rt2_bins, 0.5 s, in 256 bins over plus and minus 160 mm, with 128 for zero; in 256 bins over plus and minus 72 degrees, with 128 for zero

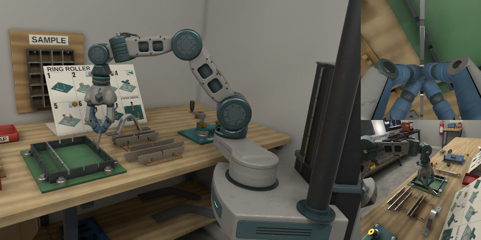R 561 -209 89, 2 0 -100, 81 -58 1, 6, tips 0 -10 156, 14 0 156, 0 14 156, -10 0 157. Base. Camera 314 793 440, -3 -96 -29, -100 2 6

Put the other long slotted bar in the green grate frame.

0 151 177 125 128 127 169 255 128 128 128 128 128 129 127 129 129 128 127 129 128 128 128
